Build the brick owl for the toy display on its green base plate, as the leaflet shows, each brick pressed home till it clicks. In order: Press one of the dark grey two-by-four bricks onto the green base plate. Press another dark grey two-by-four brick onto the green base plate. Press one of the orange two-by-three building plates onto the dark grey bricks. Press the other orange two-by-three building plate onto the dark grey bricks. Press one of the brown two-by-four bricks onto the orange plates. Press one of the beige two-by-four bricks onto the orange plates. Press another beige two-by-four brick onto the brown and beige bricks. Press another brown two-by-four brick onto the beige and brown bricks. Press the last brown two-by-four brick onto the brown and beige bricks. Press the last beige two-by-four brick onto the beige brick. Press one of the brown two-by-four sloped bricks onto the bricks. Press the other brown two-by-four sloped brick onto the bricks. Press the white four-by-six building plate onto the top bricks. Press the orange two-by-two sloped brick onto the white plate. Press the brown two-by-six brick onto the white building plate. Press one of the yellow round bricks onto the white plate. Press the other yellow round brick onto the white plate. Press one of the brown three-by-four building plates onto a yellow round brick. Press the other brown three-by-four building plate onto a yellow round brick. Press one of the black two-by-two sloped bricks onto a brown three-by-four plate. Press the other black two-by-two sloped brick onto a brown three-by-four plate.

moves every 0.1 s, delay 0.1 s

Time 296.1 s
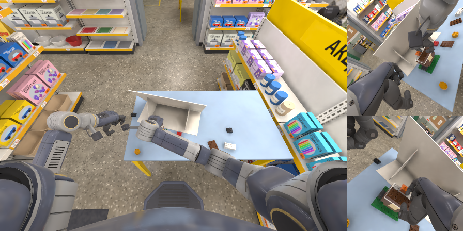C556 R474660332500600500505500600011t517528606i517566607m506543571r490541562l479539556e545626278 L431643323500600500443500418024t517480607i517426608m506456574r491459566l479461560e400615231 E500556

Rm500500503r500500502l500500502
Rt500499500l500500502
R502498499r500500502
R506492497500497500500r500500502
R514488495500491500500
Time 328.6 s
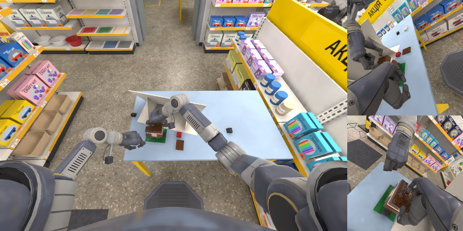C556 R479659336500600500400500507024t517520606i517574607m507544569r490541562l479540556e557624283 L451670308500600501406500465000t517464606i519442608m506457574r490460566l479461559e399615230 E500556

Rr500500502l500500502
Rr500500502l500500502
hold
R501497499r500499501 Lt500504500i499496500
R502488499r500499501 Lt499512500i498487499e497497502
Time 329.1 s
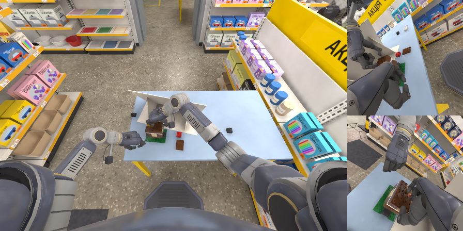C556 R479658336500600500400500507024t517520606i516574608m506544574r490541565l478539559e557624283 L451670308500600501406500465000t517464606i519442608m506457574r490460566l479461559e399615230 E500556

R504476499 L502499500500499500500t499519502i498481500e493494504
R508464500 L510493501500494500500t498518503i497482503e492493506
R512457500 L520486503500489500500e492493508
R516454500 L532482505500483500500e499501510
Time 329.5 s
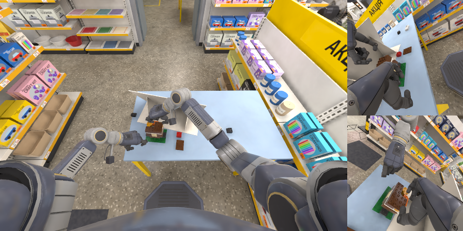C556 R481646336500600500400500507024t517520606i516574608m506544574r490540566l478539559e558621287 L454668309500600500409500460029t516483609i516422610m506457574r490460566l479461559e396612232 E500556

R520455501 L541481506500478500500t500502500i500499500e513515510
R530462502 L548484508500474500500e525525513
R538471502 L551489509500471500500e540532514
R543483502 L552497510500470500500e550534514
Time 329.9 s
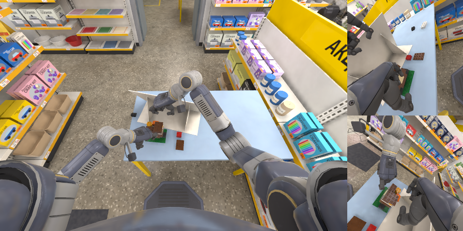C556 R490630337500600500400500507024t517520606i516574608m506544574r490540566l478539559e561618291 L470662312500600500424500435033t515486609i515420611m506457574r490460566l479461559e402618236 E500556

R544493502500500500500 L551504510500470500500e559532511
R537498502 L548514510500472500500e560526507
R526499501500500500500 L544524509501474500500e557519503
R513500500 L537531506501479500500
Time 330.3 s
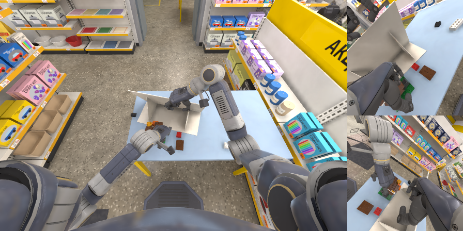C556 R509625338500600500400500507024t517520606i516574608m506544574r490540566l478539559e568619288 L494665317500600499464499407033t516486609i515420610m506457574r490460566l479461559e432633241 E500556

L529534505501483500500
L520529504500487500500
L513521502500491500500
L507511501
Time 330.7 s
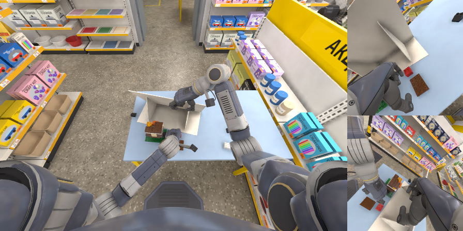C556 R511625339500600500400500507024t517520606i516574608m506544574r490540566l478539559e568619288 L507678320501600499487499401033t516487609i515420610m506457574r490460566l479461559e447635239 E500556

hold
hold
hold
hold
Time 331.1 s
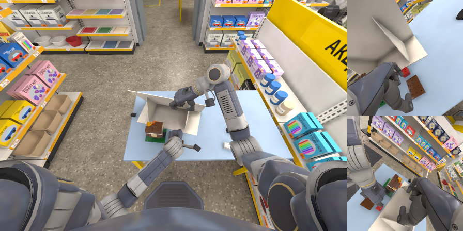C556 R511625339500600500400500507024t517520606i516574608m506544574r490540566l478539559e568619288 L508680320500600500489500401033t516487609i515420610m506457574r490460566l479461559e448635238 E500556

hold
R499499499 L499500499
hold
L499499499
L499499499
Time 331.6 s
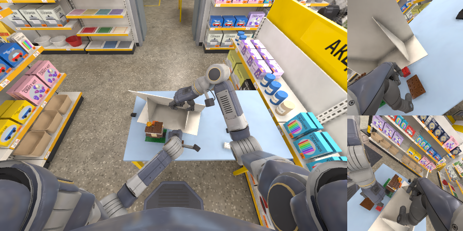C556 R511625339500600500400500507024t517520606i516574608m506544574r490540566l478539559e568619288 L508680320500600500489500401033t516487609i515420610m506457574r490460566l479461559e448635239 E500556

hold
hold
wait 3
L500507499
L501515499
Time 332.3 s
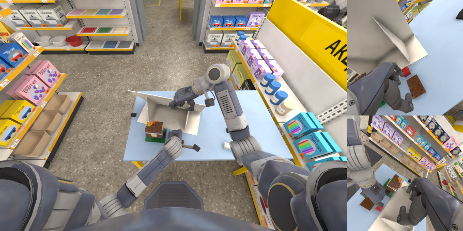C556 R511625339500600500400500507024t517520606i516574608m506544574r490540566l478539559e568619288 L507680320500600500489500401033t516487609i515420610m506457574r490460566l479461559e448635239 E500556

L501519498
L501518498
L500514499501499501500
L500510499t501496497i501504497
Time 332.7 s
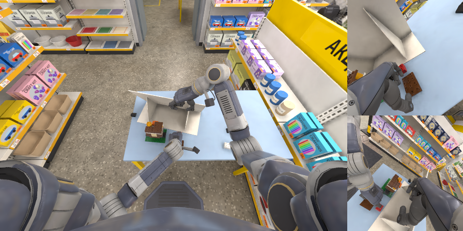C556 R511625339500600500400500507024t517520606i516574608m506544574r490540566l478539559e568619288 L508688320500600500489500401033t516487609i515420610m506457574r490460566l479461559e448635238 E500556

L500506498t501495497i501505497
R499500499 Li501505498
Lt499500500i501505500
Lt499501500
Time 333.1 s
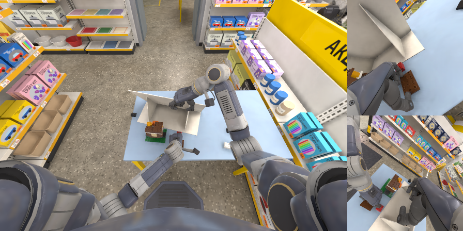C556 R510625339500600500400500507024t517520606i516574608m506544574r490540566l478539559e568619288 L508690320500600501490501401029t516484607i516423607m506457574r490460566l479461559e448635239 E500556

L500502499499500500500
R500499499 Li501505501
hold
hold
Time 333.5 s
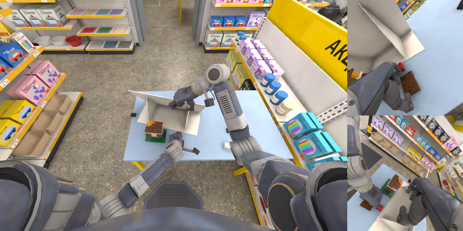C556 R510625339500600500400500507024t517520606i516574608m506544574r490540566l478539559e568619288 L508690320500600501490501401030t516486608i516425607m506457574r490460566l479461559e448635239 E500556

Li500505500
hold
hold
Li500505501
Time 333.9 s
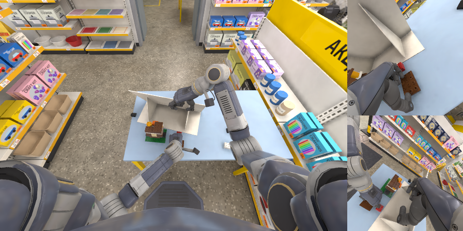C556 R510625339500600500400500507024t517520606i516574608m506544574r490540566l478539559e568619288 L508690320500600501490501401028t516485607i517429607m506457574r490460566l479461559e448635239 E500556

hold
Li500504501
Li500505501
hold
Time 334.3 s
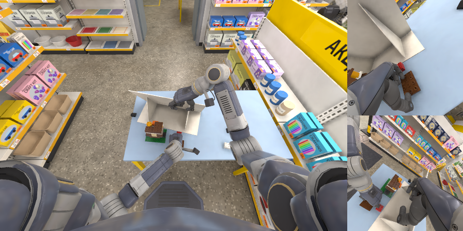C556 R510625339500600500400500507024t517520606i516574608m506544574r490540566l478539559e568619288 L508690320500600501490501401026t516485607i517432608m506457574r490460566l479461559e448635239 E500556

Li501505500
L500501498i501505500
L500500498t501496499i499491500
Lt499501502i497483502
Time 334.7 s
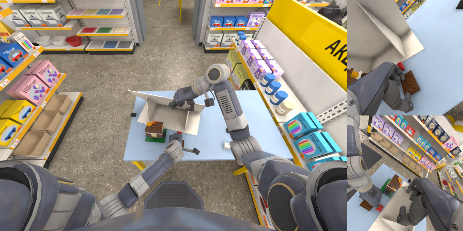C556 R510625339500600500400500507024t517520606i516574608m506544574r490540566l478539559e568619288 L508690320500600500490500401023t516484607i518435608m506457574r490460566l479461559e448635238 E500556

Li497484502
L499499499t499503502
L499499499t500502501
L499495499i500498501
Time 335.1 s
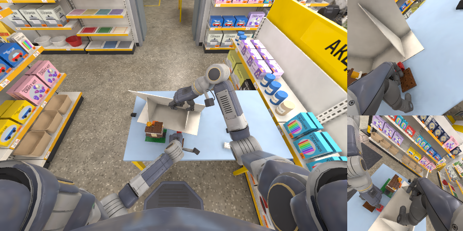C556 R510625339500600500400500507024t517520606i516574608m506544574r490540566l478539559e568619288 L508690320500600500490500401033t515486609i515420610m506457574r490460566l479461559e448635239 E500556

L499490499
L500485499
L500482499i500501500
L500484499
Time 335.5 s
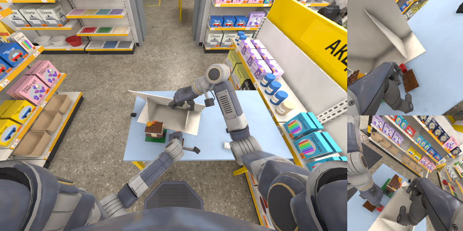C556 R510625339500600500400500507024t517520606i516574608m506544574r490540566l478539559e568619288 L508684320500600500490500401034t515487610i515419611m506457574r490460566l479461559e448635238 E500556

L500488499
hold
L499498499
hold
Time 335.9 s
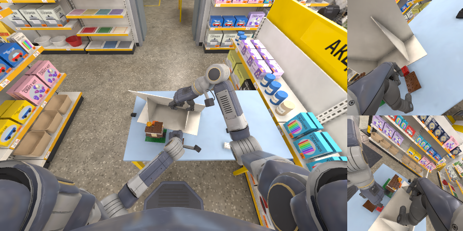C556 R510625339500600500400500507024t517520606i516574608m506544574r490540566l478539559e568619288 L508681320500600500490500401034t515487610i515420610m506457574r490460566l479461559e448635238 E500556

hold
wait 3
L495488498500504500500
L490475496500509500500
L484465494500514500500
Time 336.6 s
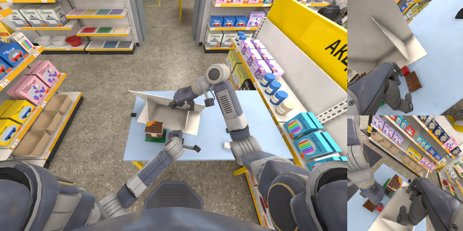C556 R510625339500600500400500507024t517520606i516574608m506544574r490540566l478539559e568619288 L506677319500600500485500401034t515487610i515420610m506457574r490460566l479461559e444635239 E500556

L478460493500518500500e471496504
L470463491499524500500
R500500496 L464470489499530500500
R500500485500503500500 L462482488500534500500
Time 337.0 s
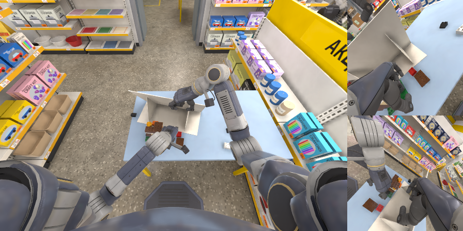C556 R510625338500600500400500507024t517520606i516574608m506544574r490540566l478539559e568619287 L495661316500600500455500411034t515487610i515420610m506457574r490460566l479461559e426632242 E500556

R500503473500505500500 L461493487500534500500e438472505
R500517467500506500500 L461498487499533500500e443467504
R500535468500505500500 L463499489499531499500e451465506
R501549480500503500500 L470499492500526499500e465471506
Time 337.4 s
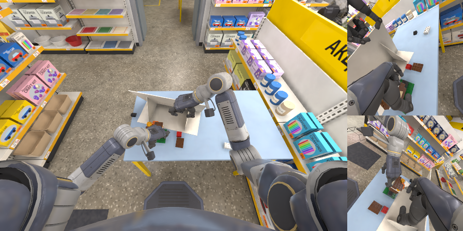C556 R511631327500600500401500514024t517520606i516574608m506544574r490540566l478539559e567628272 L479658310499600500417499445034t515487610i515420610m506457574r490460566l479461559e401617244 E500556

R501556492 L479499494500519499500e478480505
R501559499 L490500497500510500500e490489504
R501560500
R501558499
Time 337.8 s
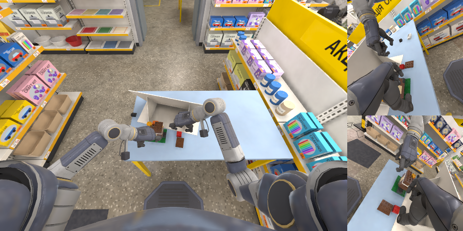C556 R511656324500600500401500516024t517520606i516574608m506544574r490540566l478539559e563633256 L471658309500600500406500466034t515487610i515420610m506457574r490460566l479461559e395612245 E500556

R501553498
R501542499
R500530499 L500500499
R500515499
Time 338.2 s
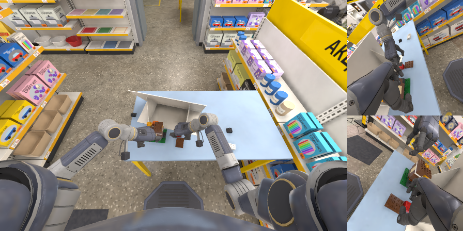C556 R511678324500600500401500516024t517520606i516574608m506544574r490540566l478539559e561635251 L471658309500600500406500466034t515487610i515420610m506457574r490460566l479461559e395612245 E500556

hold
hold
hold
hold
L501499499
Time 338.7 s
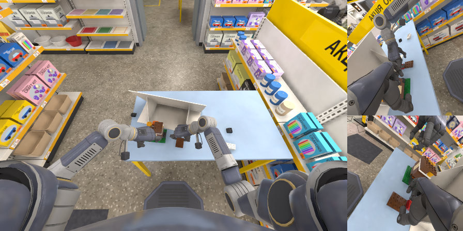C556 R511680324500600500401500516024t517520606i516574608m506544574r490540566l478539559e561635251 L471658309500600500406500465034t515487610i515420610m506457574r490460566l479461559e395612245 E500556

R501499500
hold
L501500499
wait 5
R501508499
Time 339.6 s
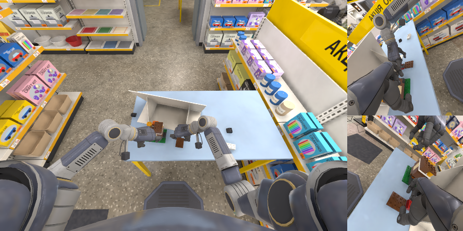C556 R511680324500600500401500516024t517520606i516574608m506544574r490540566l478539559e561635251 L471658309500600500406500465034t515487610i515420610m506457574r490460566l479461559e395612245 E500556

R501515499
R500518499
R500518500
R500515500
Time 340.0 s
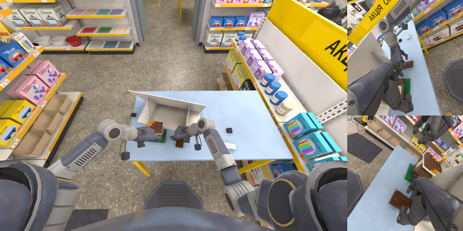C556 R511688324500600500401500516024t517520606i516574608m506544574r490540566l478539559e561635251 L471658309500600500406500465034t515487610i515420610m506457574r490460566l479461559e395612245 E500556

R501510500t500503500i500496500
R501505499t500504500i500495500
hold
R500500499500501499500t500501500i500499500
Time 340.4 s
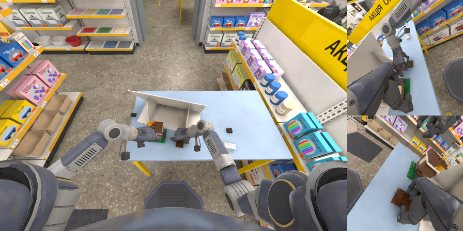C556 R511690324500600500401500516020t517522607i517571608m506544574r490540566l478539559e561635251 L471658309500600500406500465034t515487610i515420610m506457574r490460566l479461559e395612245 E500556

Rt500502499i500497499m500500499
R501501499500500500500t501506498i501493498m500500497r500500497l500500497
Rt501509497i502491497l501500497
Ri501492497m500500497r500500497
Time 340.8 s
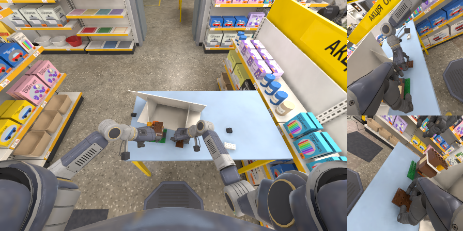C556 R511691324500600500401500516019t517522606i517570607m507544572r490540563l479539557e561635251 L471658309500600500406500465034t515487610i515420610m506457574r490460566l479461559e395612245 E500556

Rt501510497i501491497m500500497r500500497l501501498
R500498499m500500497l501501498 L499500499
R500487499m500500497r500500497l500500498 L490503499
R499474498t500506498i501493498m500500497r500500497l500500498 L478506499
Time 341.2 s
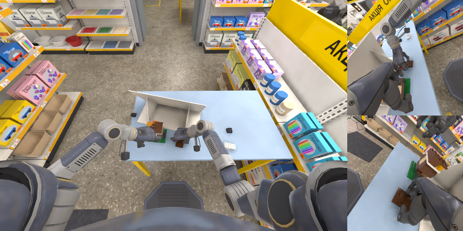C556 R511688324500600500401500516019t517523606i517570608m507544568r490540560l479540555e560635251 L469659309500600500406500465034t515487610i515420610m506457574r490460566l479461559e394611244 E500556

R492464491t500504499i501495499m500500497l500500498 L467509498
R484458482m500500497r500501498l500501498 L460512499
R478457476500499500500i501495498m500500497 L456514499
R474458472t501505498i501494497m500501498r499501499l500501499 L455514498
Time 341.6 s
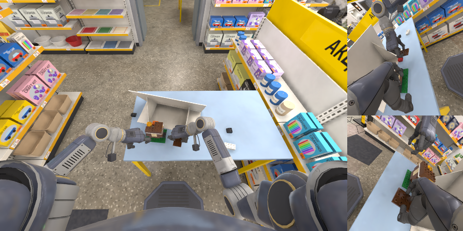C556 R506673319500600500401500516019t517523607i517570608m507544565r490541558l479541552e560635248 L455663309500600500406500465034t515487610i515420610m506457574r490460566l479461559e391607237 E500556

R471460471499499500500t501506498i501493497r499501499l500501499 L456513499
R469464471499498500500t500507498i501492497m500501499 L460512499
R463473473500498500500i501493498r500501499 L468510500
R457484478500498500500t500504499i501496499r500501499 L477507500
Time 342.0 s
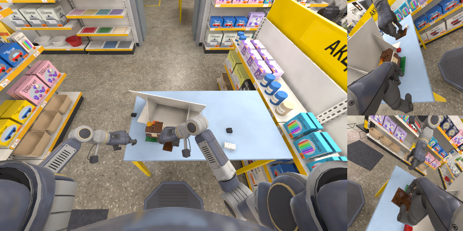C556 R490656305501600500401501514020t517523607i517570608m507545563r490542557l478542551e559635250 L435669308500600500406501465034t515487610i515420610m506457574r490460566l479461559e390604230 E500556

R456492499500497501500e503492547 L488503499
R459498523500497501500t500505498i501495498e499486562
R470500541499498501500t500506498i501494497
R480499550499498501500t500507498i501493497
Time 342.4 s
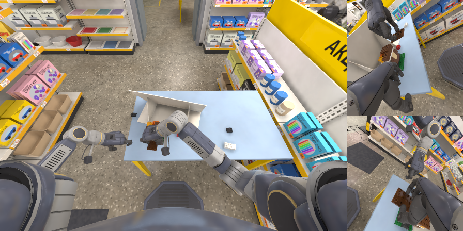C556 R472654312501600500400501509020t517523607i517570608m507545563r490542556l478542551e558629273 L431670308500600500406500465034t515487610i515420610m506457574r490460566l479461559e390604229 E500556

R487499552500498501500t500508498i501492497
R491499549t501509497i502491496
R494498540501499502500i502490496
R496498528t501510497
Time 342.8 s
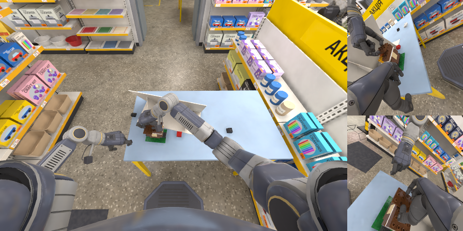C556 R467653333501600499400501507020t517523607i517570608m507545563r490542556l478542551e552620289 L431670308500600500406500465034t515487610i515420610m506457574r490460566l479461559e390604229 E500556

R499500515
Rt500509497i501491497
R502499500t500506498i500494498r500501499
Rt500505498r500501500
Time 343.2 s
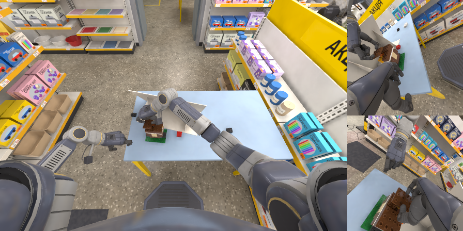C556 R466653337500600500400500507019t517523607i517570608m507545563r490543556l478542551e551618291 L431670308500600500406500465034t515487610i515420610m506457574r490460566l479461559e390604229 E500556

Ri501495498
Rm500500501
R502500499
R502501499
hold
